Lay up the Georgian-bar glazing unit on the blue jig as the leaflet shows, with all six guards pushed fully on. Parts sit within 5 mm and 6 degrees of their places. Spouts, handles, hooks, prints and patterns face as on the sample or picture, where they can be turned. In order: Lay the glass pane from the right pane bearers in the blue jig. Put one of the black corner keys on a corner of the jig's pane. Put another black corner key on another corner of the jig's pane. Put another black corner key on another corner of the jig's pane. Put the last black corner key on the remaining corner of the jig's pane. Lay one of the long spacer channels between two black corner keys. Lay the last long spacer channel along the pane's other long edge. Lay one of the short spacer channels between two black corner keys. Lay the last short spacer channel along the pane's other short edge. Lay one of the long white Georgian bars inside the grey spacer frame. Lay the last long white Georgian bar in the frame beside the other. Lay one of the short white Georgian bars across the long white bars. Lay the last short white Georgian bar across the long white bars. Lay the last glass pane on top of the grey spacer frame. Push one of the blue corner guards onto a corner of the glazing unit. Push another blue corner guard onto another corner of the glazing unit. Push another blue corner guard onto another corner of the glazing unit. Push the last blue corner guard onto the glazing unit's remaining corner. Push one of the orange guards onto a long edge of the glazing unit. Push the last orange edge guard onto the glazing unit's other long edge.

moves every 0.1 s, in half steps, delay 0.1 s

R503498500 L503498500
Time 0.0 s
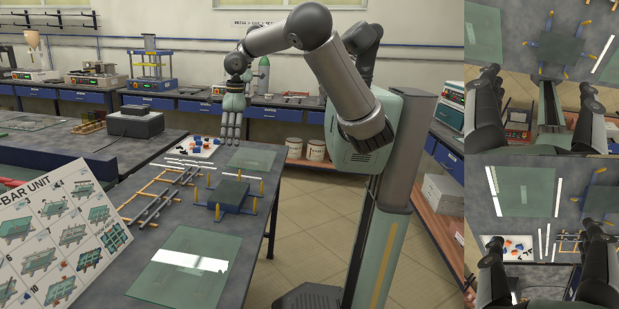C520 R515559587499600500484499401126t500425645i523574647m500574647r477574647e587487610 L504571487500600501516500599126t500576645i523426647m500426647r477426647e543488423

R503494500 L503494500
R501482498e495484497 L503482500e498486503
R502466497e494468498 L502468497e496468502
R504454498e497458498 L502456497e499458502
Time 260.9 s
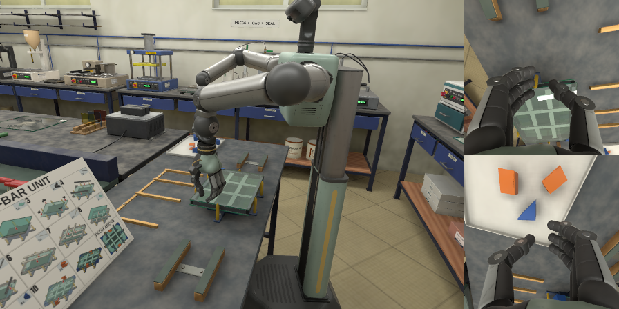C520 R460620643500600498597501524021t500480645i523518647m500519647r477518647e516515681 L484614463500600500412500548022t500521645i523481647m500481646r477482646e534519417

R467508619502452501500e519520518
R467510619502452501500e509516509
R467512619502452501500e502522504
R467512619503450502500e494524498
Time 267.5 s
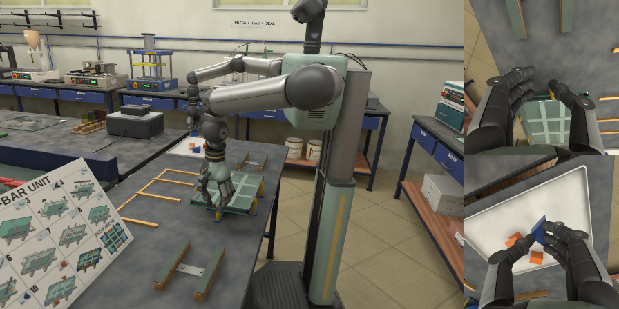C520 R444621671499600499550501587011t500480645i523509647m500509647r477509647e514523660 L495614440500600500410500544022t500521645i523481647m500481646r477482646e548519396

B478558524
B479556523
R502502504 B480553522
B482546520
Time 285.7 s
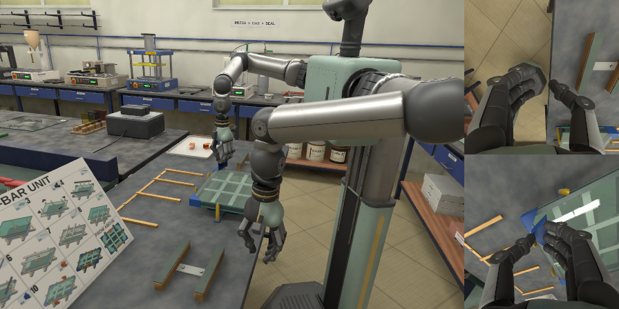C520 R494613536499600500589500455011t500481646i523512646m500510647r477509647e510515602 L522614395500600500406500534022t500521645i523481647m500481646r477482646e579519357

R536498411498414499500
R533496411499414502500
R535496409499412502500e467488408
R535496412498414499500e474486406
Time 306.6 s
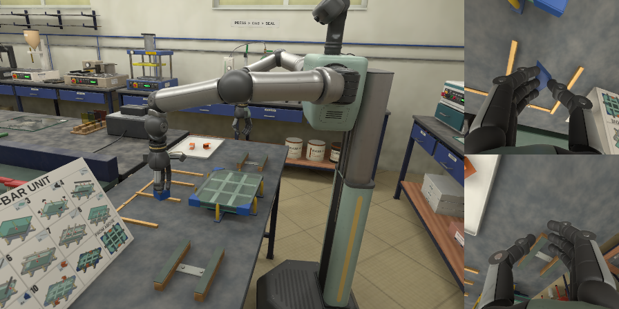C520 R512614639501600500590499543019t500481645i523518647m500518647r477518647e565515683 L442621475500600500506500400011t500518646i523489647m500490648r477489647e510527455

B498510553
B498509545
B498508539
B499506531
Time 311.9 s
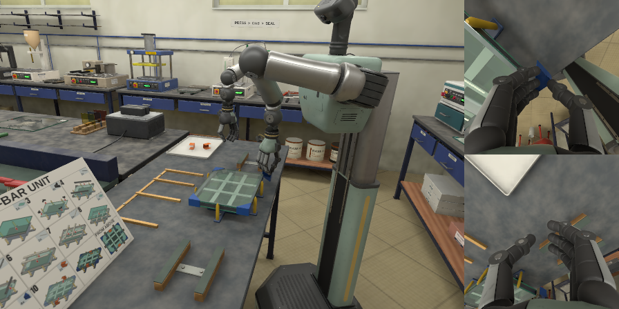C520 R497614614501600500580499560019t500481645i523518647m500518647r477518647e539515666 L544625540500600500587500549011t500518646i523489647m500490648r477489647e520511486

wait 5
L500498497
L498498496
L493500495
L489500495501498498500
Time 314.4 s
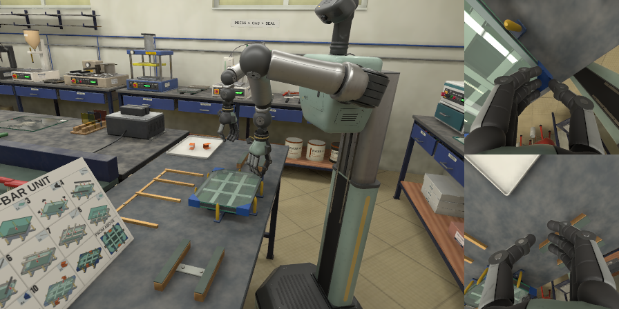C520 R497614614500600500580500560019t500481645i523518647m500518647r477518647e539515666 L533626534502600501587498550011t500522646i523492646m500493647r477493646e520509476

L477500484
hold
hold
hold
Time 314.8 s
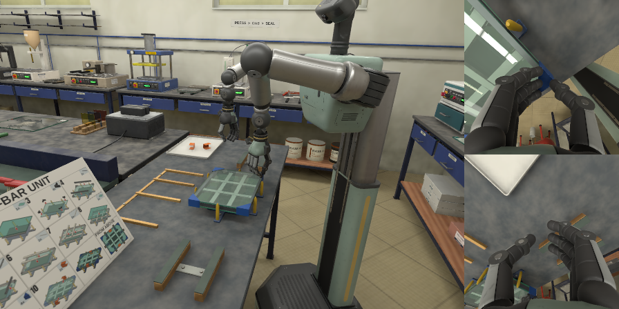C520 R497614614500600500580500560019t500481645i523518647m500518647r477518647e539514665 L533626533502600502587497550011t500523647i523493646m500494646r477494646e519510475

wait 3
Rt500497502i500504501m500503501r500505502
Rt500483505i500517504m500516504r500518504
Rt500468505i500548502m500536504r500548502
Rt500455501i500566490m500547500r500566490
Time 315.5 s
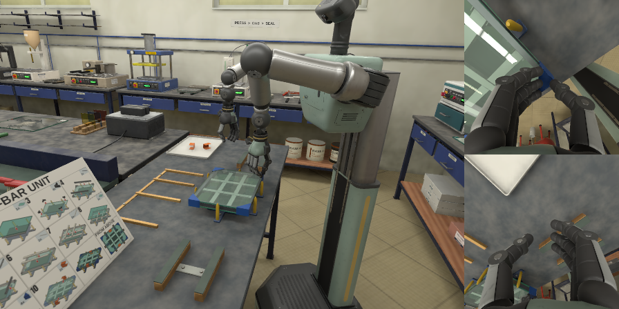C520 R497614614500600500580500560037t500473648i523529650m500527650r477529650e539514665 L532626533502600502587497550011t500523647i523493646m500495646r477494646e519510475

Rt500459497i500557484m500540496r500557484
Rt500472495m500523495
Rt500483495i500514491r500514491
Ri500512491r500512491
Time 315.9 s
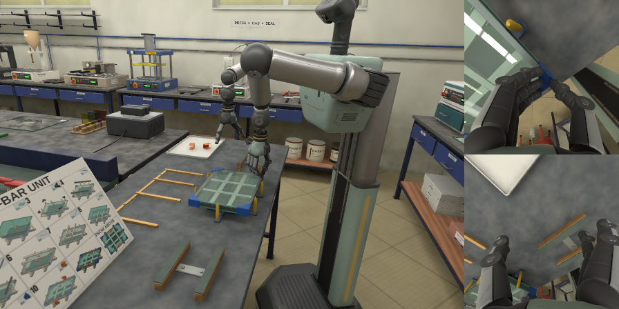C520 R497614614500600500580500560126t500429647i523593636m500572648r477594636e539514665 L532626533502600502587497550011t500523647i523493646m500495646r477494646e519510475

Rt500496498
R497498500500504500500t500502499m500497499 L480500486t500469486i500507496m500509495r500508495
R494496505500508500500t500506499m500494499 L484500488t500479492i500500498m500501498r500500498
R487496515500518500500t500509499m500491499 L489498492t500492497i500492500m500491500r500491500
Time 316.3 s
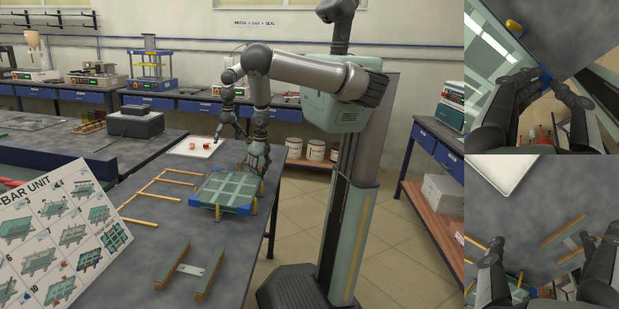C520 R497614615500600500582500557123t500428645i523602629m500569647r477602630e539515666 L533626533502600502587497550011t500523646i523493646m500494646r477494646e519510475

R480496528500530500500t500510500m500491500 L495496494t500497498i500489501m500489500r500488501
R474496540502540501500t500510500m500490500 L500490493495498507500t500495498m500488501r500488501
R469498551502548501500t500508500m500490500 L506480487497496505500t500493498m500493501r500494501
R468500556502554501500t500506500m500489500 L506472467498490503500t500491497
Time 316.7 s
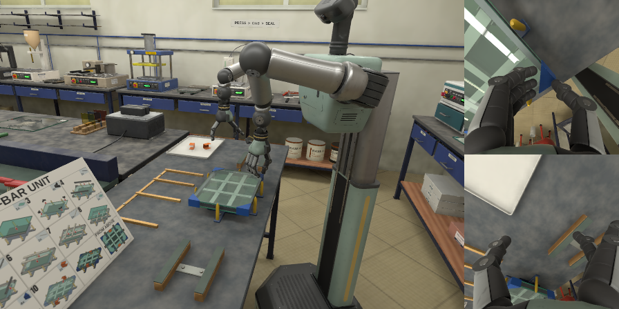C520 R491614621500600500593500537102t500439645i523603629m500559647r477602630e541516667 L532625532500600500586500551023t500523646i523483646m500483646r477483646e520509476

R467504557502556501500t500506500m500489500 L503468443499482502500t500497499
R465508556502556501500t500506499m500488500 L499470418500472500500t500499500
R464512555502554501500t500507499m500488500 L494472393500466500500t500501501
R462516557502556501500t500508499m500488500 L490476378500462500500
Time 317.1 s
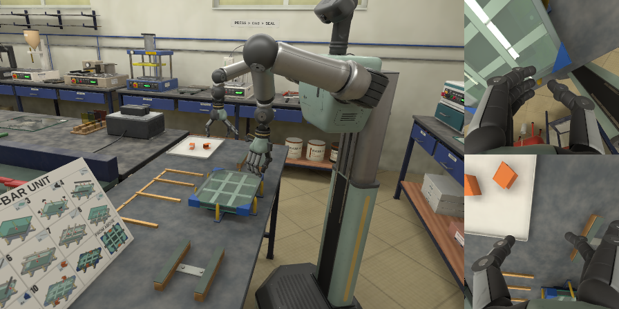C520 R482616636500600500599500489079t500447645i523603629m500543647r477602630e542518668 L532617515499600499574501567020t500519645i523482647m500482647r477482647e524502457

R465520556502554501500t500508500m500489500 L489480377500460500500e550480376
R467524557502554501500t500509500m500489500 L489482377500460500500e563482380
R467526557502554501500t500509500m500488500 L489484380500460500500e572502374
R466528555502552501500t500509500m500488500 L492486377498460499500e582530367
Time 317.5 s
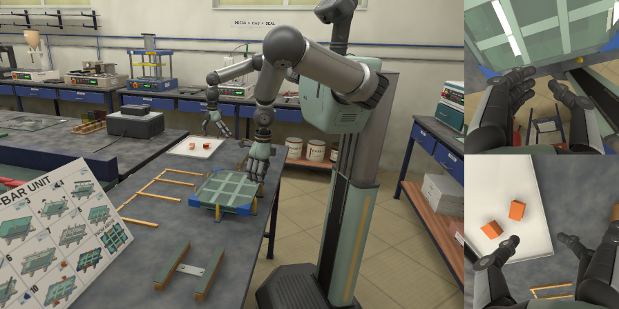C520 R475621647500600500589499455060t500454645i523603629m500532647r477602630e541520667 L530614492499600500554500584021t500520645i523482647m500482647r477482647e533499437

R469530547502548501500t500509500m500488500e476526485 L495492372498460499500e594546373
R477528535502536501500t500511500m500495500 L498496371498460499500
R486526527502526501500t500512500m500495500 L501496371498458499500
R491516516500514503500t500512500m500496500 L501498374497458500500
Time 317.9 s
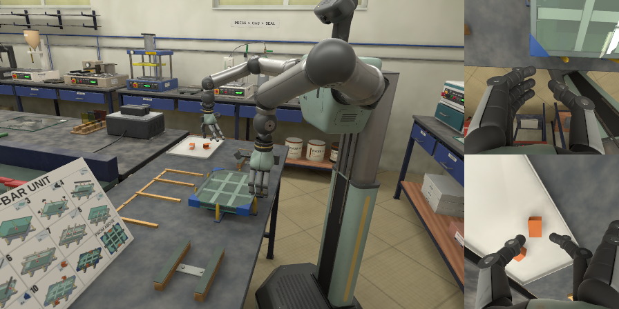C520 R468628657501600500570499429038t500465645i523603629m500521647r477602630e536524664 L528612465500600500526500597021t500520645i523482647m500482647r477482647e554506410

R500508507t500512500m500497500 L501502374497458500500
R502502501500502500500m500499500 L499506384500462500500
Rt500506498i500499501m500489496r500499500 L498508398500468500500e562520475
Rt500501500i500500499m500499500r500501499 L497508422498476499500
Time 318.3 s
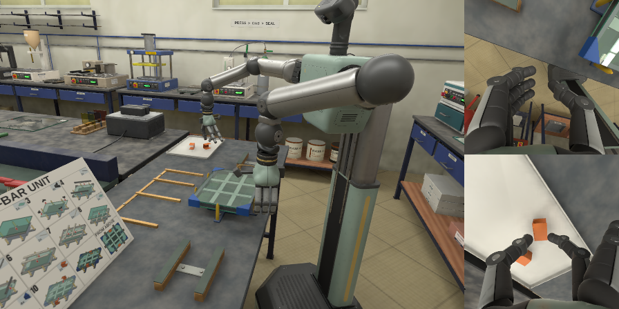C520 R468630659500600500566499425022t500477645i523602629m500517647r477602630e534526663 L528614440500600501496499600021t500520645i523482647m500482647r477482647e576513396

Rt500503500r500501499 L499506450497484500500
Rt500504499i500500499m500496499r500502498 L500504473497490500500
R503498500t500512496i500499501m500483493r500499501
Rt500501501i500504497m500503501r500502498 L501498498
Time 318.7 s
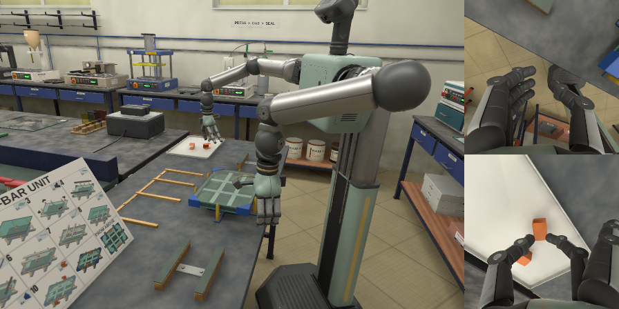C520 R467630658501600500566499425013t500481644i523599633m500512645r477600632e534525663 L527615430500600500485500599021t500520645i523482647m500482647r477482647e583515393

Rt500499502i500503497r500504496 L503498500500500500500
Ri500504496r500504496
Ri500504496m500505501
Ri500504496r500503498
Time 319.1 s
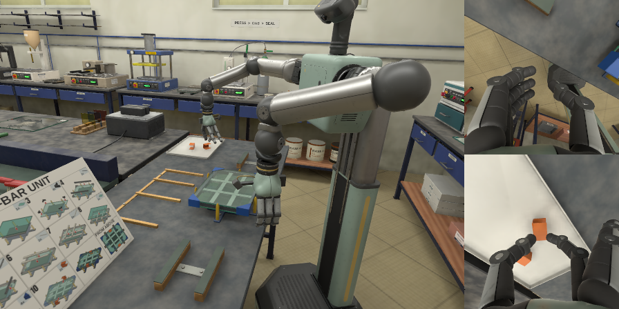C520 R467630658500600500566500425017t500481645i523599633m500516647r477600632e534525663 L527615430500600500485500599021t500520645i523482647m500482647r477482647e583515393

hold
Rr500503497
hold
Rr500501499
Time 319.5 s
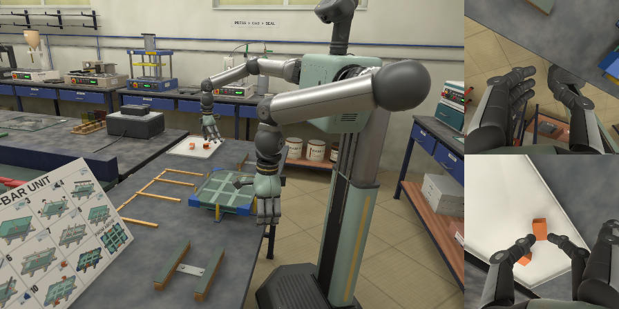C520 R467630658500600500566500425018t500481645i523598633m500517647r477603629e534525663 L527615430500600500485500599021t500520645i523482647m500482647r477482647e583515393

Ri500504496
hold
R503500500
R500502500500500503500
R500504500i500504496
R502508501
R502514501
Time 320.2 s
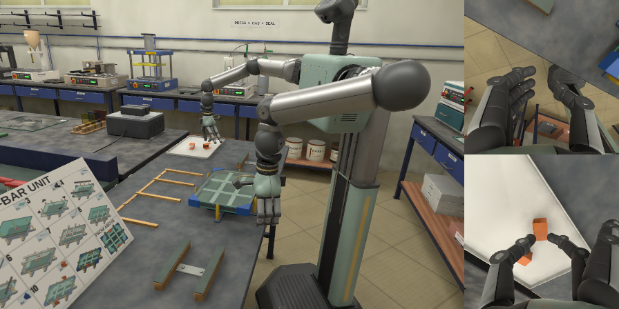C520 R467631658499600500566500425018t500481645i523598633m500517647r477603629e534526663 L527615430500600500485500599021t500520645i523482647m500482647r477482647e583515393

R500516500i500506494
R501512498
R503506500t500504500i500505496m500497500
Rt500506500m500495500
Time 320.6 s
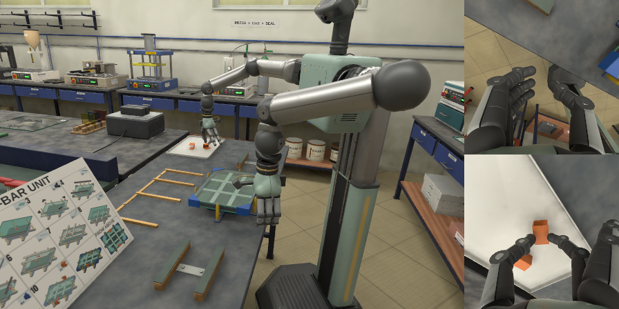C520 R467634659500600500566500425018t500481645i523599632m500517647r477603629e533527663 L527615430500600500485500599021t500520645i523482647m500482647r477482647e583515393

R503498500t500506500m500495500
Rt500506500m500495500
Rt500506500m500495500
Rt500501500m500494500
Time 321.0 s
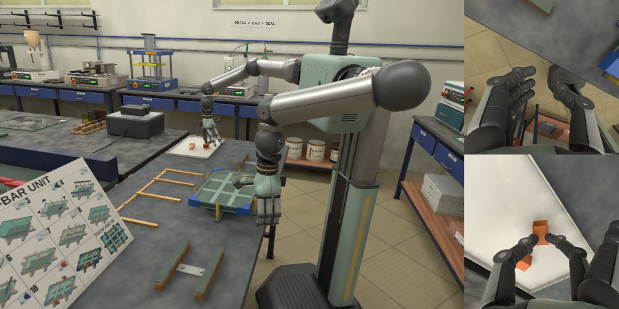C520 R467634659499600500566500425008t500487646i523603629m500513647r477603629e533527663 L527615430500600500485500599021t500520645i523482647m500482647r477482647e583515393

Rm500493499
Rm500492499
Rt500508497m500491496r500499501
Rt500518492i500497502m500478488r500495504
Rt500526486i500494505m500466478r500494505
